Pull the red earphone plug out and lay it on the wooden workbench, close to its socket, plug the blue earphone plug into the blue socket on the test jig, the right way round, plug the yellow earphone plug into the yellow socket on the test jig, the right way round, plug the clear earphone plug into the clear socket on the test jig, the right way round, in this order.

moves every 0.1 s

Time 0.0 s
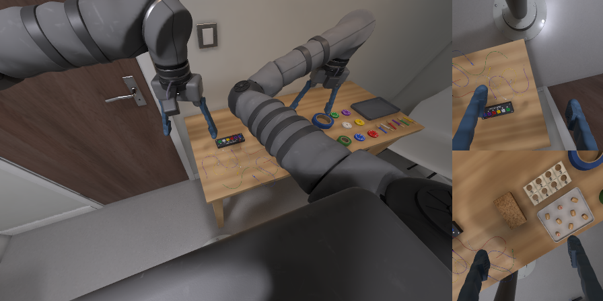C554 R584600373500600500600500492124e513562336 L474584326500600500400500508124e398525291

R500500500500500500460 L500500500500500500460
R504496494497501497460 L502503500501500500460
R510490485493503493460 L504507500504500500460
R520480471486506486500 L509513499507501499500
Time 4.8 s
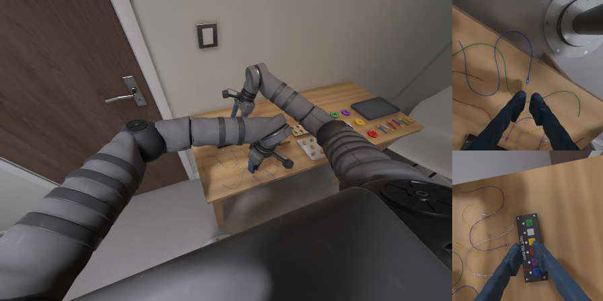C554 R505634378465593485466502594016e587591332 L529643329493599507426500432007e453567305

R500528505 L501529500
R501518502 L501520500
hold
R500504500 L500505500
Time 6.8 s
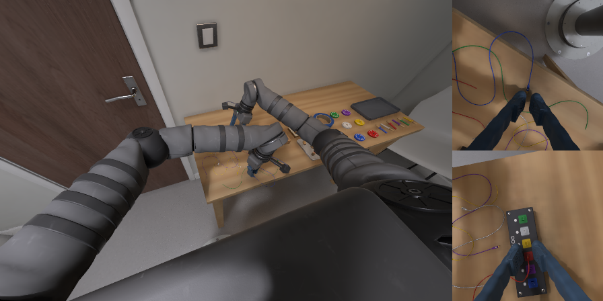C554 R505646379465593488467500594016e586598328 L529649329493599508426500432007e453572303

hold
hold
R500500500
hold
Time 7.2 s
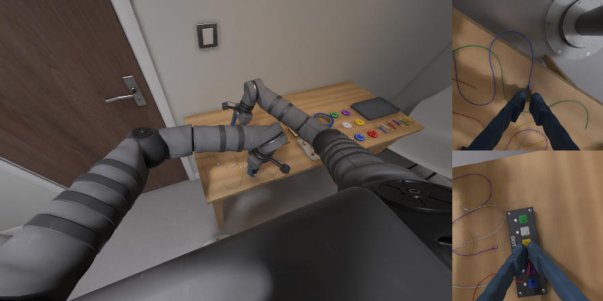C554 R505647379465593488467500594001e586598328 L529649329493599508426500432007e453572303

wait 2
R500498500
R500496500
R500493500
R500489500
R501486498500500502500
R503486495499500504500
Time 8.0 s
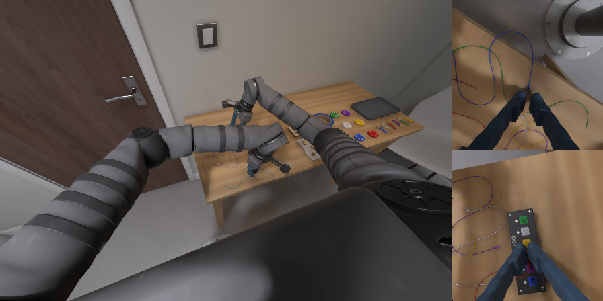C554 R505644379464593488467500594001e587597329 L529649329493599508426500432007e453572304

R508490487497500509500
R513495480494500514500
R515502474493499517500e529521469
R515508472493499519500
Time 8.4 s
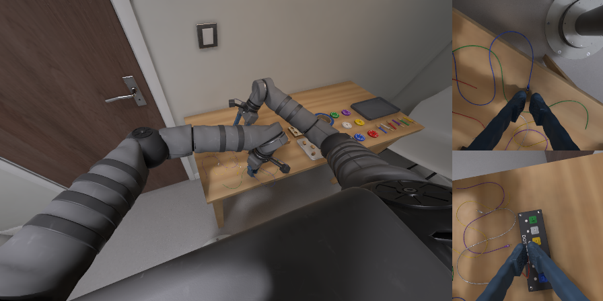C554 R508642374454587484467500594001e593599324 L529649329493599508426500432007e453572304

R509515474493500520500
R502521478493500519500 L500501500
R497521485495500514500 L500505501
R495519491 L500510502
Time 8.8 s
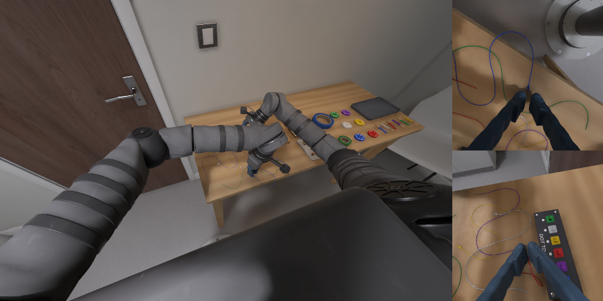C554 R510647367438575478466500594001e598607314 L529650329493599508426500432007e453572303

R498514496499500504500 L500513502e502511497
R503511500 L500513501
R506509502 L500511500
R507508503 L500509500
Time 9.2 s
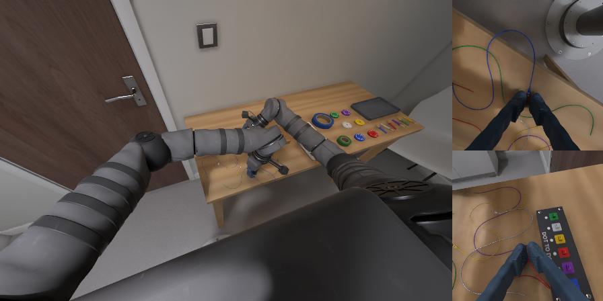C554 R509650366435573477466500594001e598609312 L529654329493599507426500432007e454575303

R506507502 L500506500
hold
hold
hold
